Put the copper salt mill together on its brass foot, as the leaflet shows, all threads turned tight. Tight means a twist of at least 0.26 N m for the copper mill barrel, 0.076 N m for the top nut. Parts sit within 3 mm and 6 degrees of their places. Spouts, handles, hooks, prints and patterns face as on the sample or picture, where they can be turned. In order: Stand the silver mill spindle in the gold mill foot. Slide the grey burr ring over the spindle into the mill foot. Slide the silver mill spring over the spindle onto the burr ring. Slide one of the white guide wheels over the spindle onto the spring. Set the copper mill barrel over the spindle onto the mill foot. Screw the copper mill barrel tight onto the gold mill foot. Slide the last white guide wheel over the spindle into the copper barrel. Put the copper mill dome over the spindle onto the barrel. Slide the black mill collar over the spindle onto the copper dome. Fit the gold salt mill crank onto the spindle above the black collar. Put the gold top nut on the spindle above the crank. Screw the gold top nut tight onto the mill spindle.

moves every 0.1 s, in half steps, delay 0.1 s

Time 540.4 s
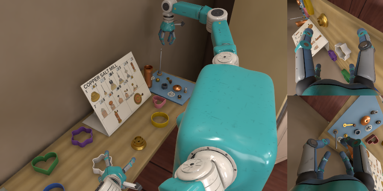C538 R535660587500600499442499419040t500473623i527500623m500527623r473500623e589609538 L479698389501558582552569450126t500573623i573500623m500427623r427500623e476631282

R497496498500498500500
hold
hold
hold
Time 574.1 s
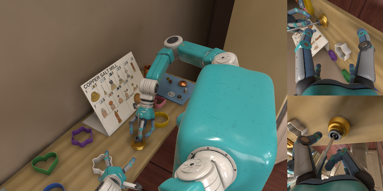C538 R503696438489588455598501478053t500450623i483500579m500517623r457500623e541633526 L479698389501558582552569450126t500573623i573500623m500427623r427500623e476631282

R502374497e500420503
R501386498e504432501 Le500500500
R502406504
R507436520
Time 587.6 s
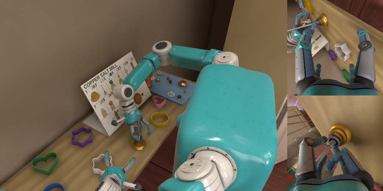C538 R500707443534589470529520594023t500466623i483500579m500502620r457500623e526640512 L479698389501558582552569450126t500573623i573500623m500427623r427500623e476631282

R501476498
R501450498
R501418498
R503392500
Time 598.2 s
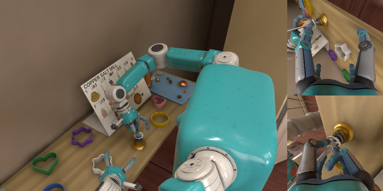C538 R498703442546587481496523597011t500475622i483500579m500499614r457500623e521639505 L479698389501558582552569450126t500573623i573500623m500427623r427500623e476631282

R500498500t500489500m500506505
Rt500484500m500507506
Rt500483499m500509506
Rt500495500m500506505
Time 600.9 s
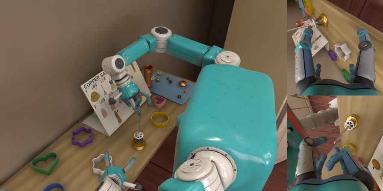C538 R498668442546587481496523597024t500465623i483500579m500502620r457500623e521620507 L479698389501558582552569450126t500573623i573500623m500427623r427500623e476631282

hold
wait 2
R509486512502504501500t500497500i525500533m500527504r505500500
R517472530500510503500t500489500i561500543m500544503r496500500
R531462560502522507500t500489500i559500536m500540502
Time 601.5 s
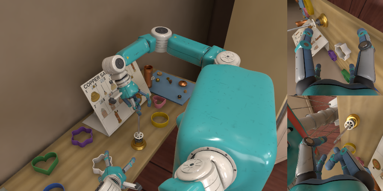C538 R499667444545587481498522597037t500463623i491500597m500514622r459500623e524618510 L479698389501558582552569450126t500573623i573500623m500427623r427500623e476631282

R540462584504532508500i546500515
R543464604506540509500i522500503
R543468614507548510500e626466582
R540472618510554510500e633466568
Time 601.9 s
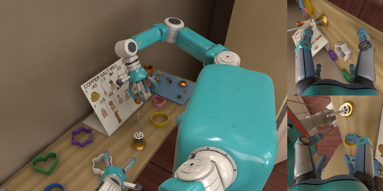C538 R506660460535590475517520596078t500454623i543500623m500545623r454500623e539614524 L479698389501558582552569450126t500573623i573500623m500427623r427500623e476631282

R534476619513558509500e632470550
R528482620516562509500
R523484621516564509500
R520488621517564507500
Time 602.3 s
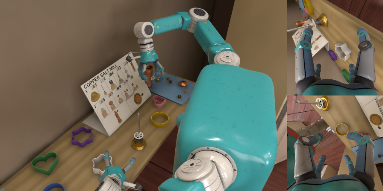C538 R513655489514595472560514578080t500454623i547500623m500547623r454500623e574606537 L479698389501558582552569450126t500573623i573500623m500427623r427500623e476631282

R513492624519566504500
R507498622519564501500
R500504622518564499500
R496512621517562497500
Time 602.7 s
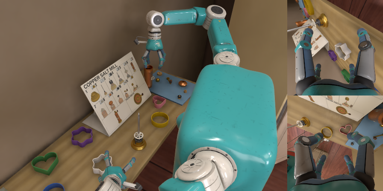C538 R515655516499598482590508542080t500454623i547500623m500547623r454500623e588605537 L479698389501558582552569450126t500573623i573500623m500427623r427500623e476631282

R491520620517558497500
R486534614515552496500e483506503
R480548605514548495500
R480566582512540494500
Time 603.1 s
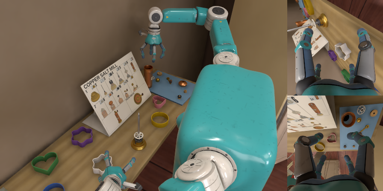C538 R513661542498600494600503502080t500454623i547500623m500547623r454500623e585607538 L479698389501558582552569450126t500573623i573500623m500427623r427500623e476631282

R485578554509530494500
R493564527506518499500
R498542509503508500500
R500522500
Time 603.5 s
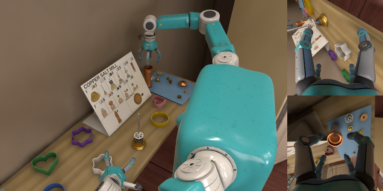C538 R510675553500600500598500483080t500454623i547500623m500547623r454500623e581611539 L479698389501558581552569450126t500573623i573500623m500427623r427500623e476631282

R501510498
R501502498
hold
hold
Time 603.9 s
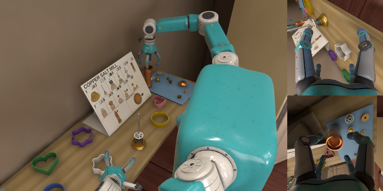C538 R510678553500600500598500482080t500454623i547500623m500547623r454500623e580613539 L479698389501558582552569450126t500573623i573500623m500427623r427500623e476631282

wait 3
R500496500
R500496500500502500500
hold
hold
R500518497t500504500i496500500m500496500r504500500
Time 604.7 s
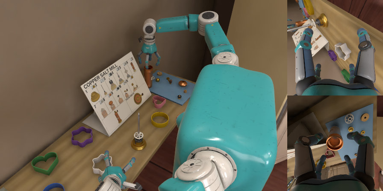C538 R510678553500600500598500481080t500454623i547500623m500547623r454500623e580613539 L479698389501558582552569450126t500573623i573500623m500427623r427500623e476631282

R500538497t500512500i488500500m500488500r512500500
R501542498t500512500i488500500m500488500r512500500
R501532498t500512500i488500500m500488500r512500500
R501516498t500503499i494500499m500495499r506500499
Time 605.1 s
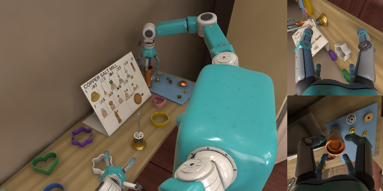C538 R510685552501600500598500481059t500464623i537500623m500537623r463500623e579615539 L479698389501558581552569450126t500573623i573500623m500427623r427500623e476631282

Rt500515496i478500493m500478493r522500493
Rt500502500i497500500m500497500r503500500
Rt500513496i480500493m500481493r520500493
Rt500525488i464500480m500464481r536500480
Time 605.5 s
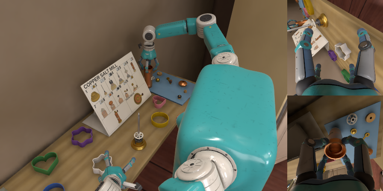C538 R510687552500600500598500481048t500470622i531500623m500531622r469500623e579616539 L479698389501558582552569450126t500573623i573500623m500427623r427500623e476631282

Rt500531482i457500471m500457471r543500471
Rt500528485i460500475m500461476r539500475
Rt500526487i463500478m500463479r537500478
Rt500524488i465500480m500465480r535500480
Rt500523489i466500481m500466482r534500481
Rt500522490i467500483m500467483r533500483 Lt500495500r502500499
Lr506500501
Rr532500483 Lt500494500r507500501
Lt500492501r509500501
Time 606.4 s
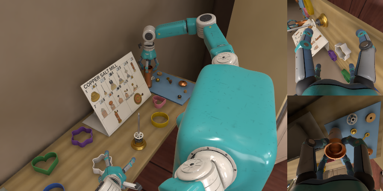C538 R510687552500600500598500481045t500471622i530500622m500530622r471500622e579616539 L479698389501558582552569450126t500568623i573500623m500427623r431500623e476631282

Ri468500483m500468483 Lt500491501r508500501
Lt500492500r508500500
Lt500493500r507500500
Lt500493499r507500499
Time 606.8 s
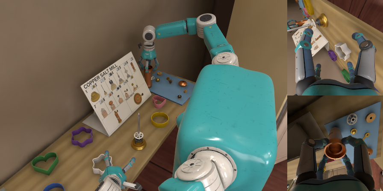C538 R510687552500600500598500481045t500471622i530500622m500530622r471500622e579616539 L479698389501558582552569450117t500558624i573500623m500427623r441500624e476631282

Lt500492499r507500499
hold
hold
Lt500499500
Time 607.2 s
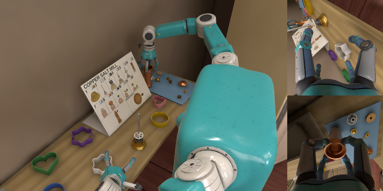C538 R510687552500600500598500481045t500471622i530500622m500530622r471500622e579616539 L479698389501558582552569450109t500550623i573500623m500427623r448500623e476631282

Lt500501500
R501494498 L502498501t500502500
R501480498500498500500 L508498516501502498500t500502500
R503462500500494500500 L515498533504502495500
R505436496502482501500 L520496547505502494500
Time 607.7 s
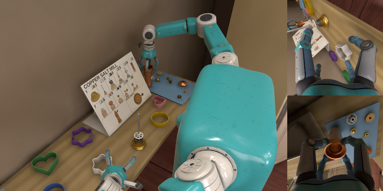C538 R509683552500600500599500483045t500471622i530500622m500530622r471500622e579615539 L480698393502557582553569451110t500551623i573500623m500427623r449500623e474634285

R510412493500470500500 L523496554505504494500
R515390486500458500500 L523498557505504494500
R524382478500446500500 L523498559506504492500
R535382466500436500500 L525498558506504492500
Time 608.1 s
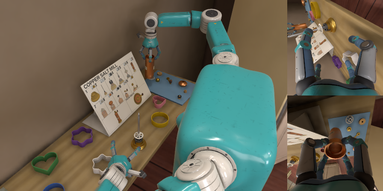C538 R512665550500600500600500508045t500471622i530500622m500530622r471500622e583610538 L484698403507554584555568451110t500551623i573500623m500427623r449500623e470640292

R541386458500432500500 L525496558506504492500
R544398450500430500500 L525496558506504492500
R546408444500428500500 L525498558508504493500
R547420440500428500500 L523498557506504492500
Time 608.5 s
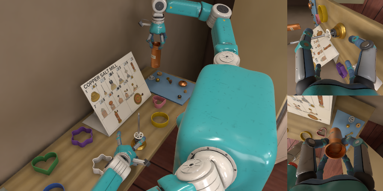C538 R520643541500600501583500556045t500471622i530500622m500530622r471500622e591603537 L490698417513550586558567453110t500551623i573500623m500427623r449500623e466648302

R546430434500430500500 L523496557506504492500
R543438428500428497500 L525496558506504492500
R541446424500428497500e517480490 L523498557506504492500
R536452420500430500500e513482492 L518498546505502494500
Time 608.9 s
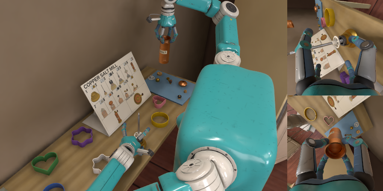C538 R530629526500600501542499591045t500471622i530500622m500530622r471500622e597600535 L495698429519545587560565454110t500551623i573500623m500427623r449500623e465655314

R532458416500428500500 L515498533504502498500
R525468412498428499500 L510498520
R518474409498428499500 L505496511501500498500
R510478406500430500500t500521491i468501484m500468484r532501483
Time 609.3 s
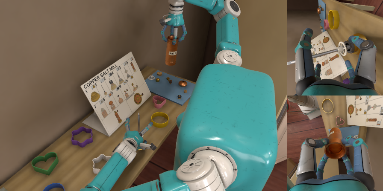C538 R536620505500600500482500598045t500471622i530500622m500530622r471500622e596596533 L497698436521542588561564454110t500551623i573500623m500427623r449500623e465658322

R504484404500430500500i468501484r532501483
R494490404498428499500i468501484r532501483e435478494 L501498498
R484496404498428499500i468501483r532501483
R475502402500430500500i468501484r531501484
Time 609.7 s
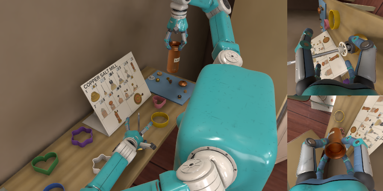C538 R535619484500600500434500575045t500471622i530500622m500530622r471500622e582592532 L497698436521542588562564455110t500551623i573500623m500427623r449500623e465659322

R465508402500430500500i469501484m500469484r531501483
R454512404498430499500i469501485r531501484e382488465
R444516407498430499500i469501485m500469485r531501484e380494454
R434520407500430500500i469501484r531501484e377504444
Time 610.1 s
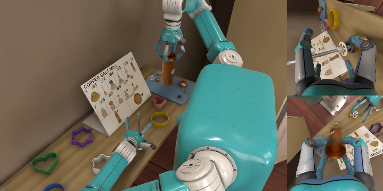C538 R525622463501600500405500531045t500471622i530500622m500530622r471500622e556589525 L497698436521542588562564455110t500551623i573500623m500427623r449500623e465659322

R425526410499432502500i469501484r531501484e379518436
R417532414499436502500i469501484r531501484e391524432
R415534423500442500500i469502484r531502484e417510431
R425534440500454500500i469502485r531502484e441506442
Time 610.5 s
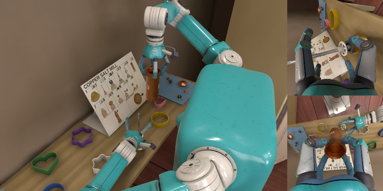C538 R507630445501600500402501483045t500471622i530500622m500530622r471500622e533592510 L497698436521542588562564455110t500551623i573500623m500427623r449500623e465659322

R439532458499468502500i469502485r531502484
R465530480499484502500i469502484r531502484
R488526493499494502500i469502484r531502484
R501514498i469502485r531502484
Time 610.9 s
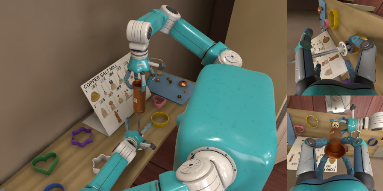C538 R498636439501600500405501468045t500471622i530500622m500530622r471500622e526595504 L497698436521542588562564455110t500551623i573500623m500427623r449500623e465659322

R503504500i469502485r531502484
Ri469502485r531502484
Ri469502484r531502484
R503496500i469502484r531502484
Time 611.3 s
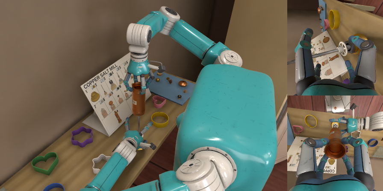C538 R498638439500600500406500467045t500471622i530500622m500530622r471500622e526597505 L497698436521542588562564455110t500551623i573500623m500427623r449500623e465659322

Ri469502485r531502484
Ri469502485r531502484
Ri469502484r531502484
Ri469502484r531502484 L503498500
Ri469502485r531502484
Ri469502485r531502484
Ri469502484r531502484
Ri469502484r531502484
Ri469502485r531502484
R503506500i469502485r531502484 L503502502
R503524500i469502485r531502484 L506510512
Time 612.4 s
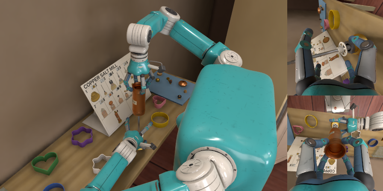C538 R498638439500600500405500467045t500471622i530500622m500530622r471500622e526597505 L497698436521542588562564455110t500551623i573500623m500427623r449500623e465659322

R500544500i469502484r531502484 L509518519
R500560500i469502484r531502484 L509520522
R503568500t500520491i469502485r531502484 L505520516
R503570500i469502485r531502484e494534508 L503516510
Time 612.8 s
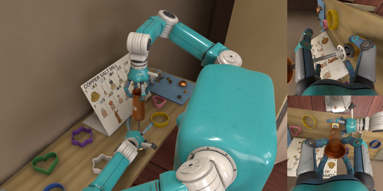C538 R498648439500600500405500467045t500471622i530500622m500530622r471500622e525602506 L499702440521542588562564455110t500551623i573500623m500427623r449500623e466663325

R501570498t500521491i469502484r531502484 L502514504
R501568498i469502484r531502484 L502514501
R503558500i469502484r531502484 L503516500
R502540501i469502484r531502484 L503514500
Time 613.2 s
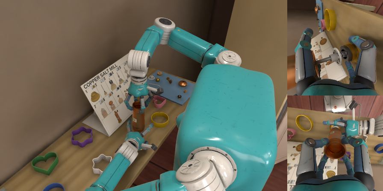C538 R498666439500600500406500467045t500471622i530500622m500530622r471500622e523612507 L499706441521542588562564455110t500551623i573500623m500427623r449500623e468666327

R501524498i469502484r531502484 L503514500
R503514500i469502484r531502484 L501514498
R503504500i469502484r531502484 L501514498t500498499
R502500501i469502485r531502484 Lt500497499r499500500
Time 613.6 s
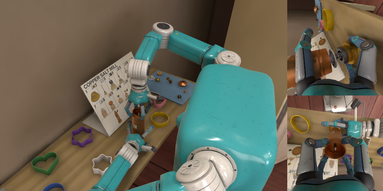C538 R498672439500600500406500467045t500471622i530500622m500530622r471500622e522615508 L499708441521541589561565455109t500550623i573500623m500427623r449500623e468667327

R500498500i469502485r531502484 Lr499500501
Ri469502484r531502484 Lt500498500
Ri469502484r531502484
Ri469502485r531502484
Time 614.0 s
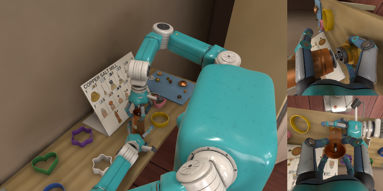C538 R499672439500600500406500467045t500471622i530500622m500530622r471500622e522615508 L499708441521542589561565455109t500550622i573500623m500427623r449500623e469667327

Ri469502485r531502484
Ri469502485r531502484
Ri469502484r531502484
Ri469502484r531502484
Ri469502485r531502484
Ri469502485r531502484
R499498502i469502484r531502484 L501512498
R499500502i469503484r531503484
R499502502i469503485r531503484
R502506501i469503485r531503484
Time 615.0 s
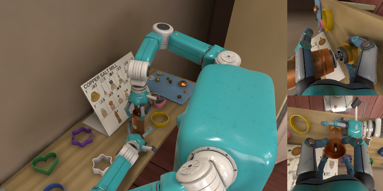C538 R498672439500600500406500467045t500471622i530500622m500530622r471500622e522616508 L499708441521542589561565455109t500550622i573500623m500427623r449500623e469667327

R502510501i469503484r531503484
R500512500i469503484r531503484
R500514500i469503485r531503484
R500512500i469503485r531503484
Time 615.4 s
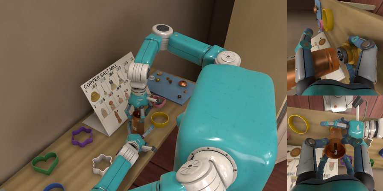C538 R498675439500600500406500467045t500471622i530500622m500530622r471500622e522617508 L499708441521542589561565455109t500550622i573500623m500427623r449500623e469667327

R502506501i469503484r531503484
R500502500i469503484r531503484
Ri469503485r531503484
Ri469503485r531503484
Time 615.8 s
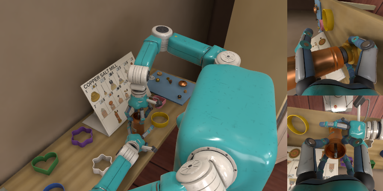C538 R498677439500600500406500467045t500471622i530500622m500530622r471500622e522619508 L499708441521542589561565455109t500550622i573500623m500427623r449500623e469667327

R502496501i469503484r531503484
Ri469503484r531503484
Ri469503485r531503484
Ri469503485r531503484
Ri469503484r531503484
Ri469503484r531503484
Ri469503485r531503484
Ri469503485r531503484
Ri469503484r531503484
R501498498i469503484r531503484
Ri469503485r531503484
R502500501i469503485r531503484
R502502501i469503484r531503484
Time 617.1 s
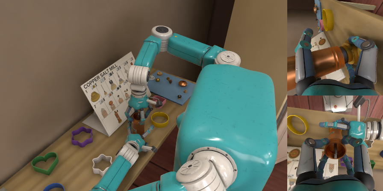C538 R498678439500600500406500467045t500471622i530500622m500530622r471500622e522619508 L499708441521542589561565455109t500550622i573500623m500427623r449500623e469667327

R500502500i469503484r531503484
R500504500i469503485r531503484
R500506500i469503485r531503484
R502508501i469503484r531503484
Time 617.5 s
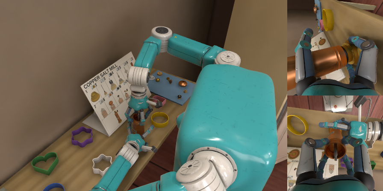C538 R498679439500600500405500467045t500471622i530500622m500530622r471500622e522620508 L499708441521542589561565455109t500550622i573500623m500427623r449500623e469667327

R500508500i469503484r531503484
R500508500i469503485r531503484
R500506500i469503485r531503484
Ri469503484r531503484
